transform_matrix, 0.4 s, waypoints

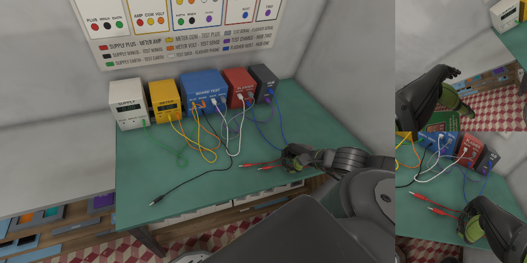R 227 -460 8, 9 18 -98, 90 -43 0, 0, tips 18 39 107, 19 52 108, 7 45 63, -10 43 56, -22 42 51. L 331 326 259, 0 0 -100, -100 0 0, 96, tips 15 12 123, 21 -106 124, 4 -106 125, -13 -107 122, -28 -104 102. Base. Head -29 49. Camera 87 -38 576, 57 -32 -76, -49 -87 0
right matrix: 0.423 0.901 0.092 0.227 0.882 -0.433 0.185 -0.460 0.206 0.003 -0.978 0.008; gripper: 0.000; thumb: 0.018 0.039 0.107; index: 0.019 0.052 0.108; middle: 0.007 0.045 0.063; ring: -0.010 0.043 0.056; little: -0.022 0.042 0.051
left matrix: 0.000 -1.000 -0.002 0.331 -1.000 0.000 -0.004 0.326 0.004 0.002 -1.000 0.259; gripper: 0.096; thumb: 0.015 0.012 0.123; index: 0.021 -0.106 0.124; middle: 0.004 -0.106 0.125; ring: -0.013 -0.107 0.122; little: -0.028 -0.104 0.102
base: 0.000 0.000 0.000
head: -0.510 0.864

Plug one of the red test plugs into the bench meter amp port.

right matrix: 0.423 0.901 0.092 0.225 0.882 -0.433 0.185 -0.465 0.206 0.003 -0.978 -0.004; gripper: 0.001; thumb: 0.018 0.045 0.103; index: 0.021 0.045 0.104; middle: 0.006 0.045 0.063; ring: -0.010 0.044 0.056; little: -0.021 0.041 0.051
left matrix: -0.001 -1.000 -0.003 0.330 -1.000 0.001 -0.003 0.326 0.003 0.003 -1.000 0.259
